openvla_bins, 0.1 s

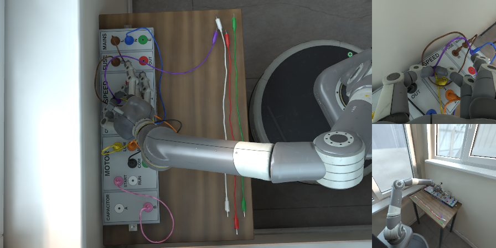R -197 -72 1315, -50 -47 73, 63 -77 -7, 3, tips 0 -14 157, 30 95 176, 0 12 163, -30 95 176. Base. Camera 1373, -1 -12 -99

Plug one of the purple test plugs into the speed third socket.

128 128 127 128 128 128 0 128 129 128 128 128 128 128 128 128 128 128 128 128 128 128
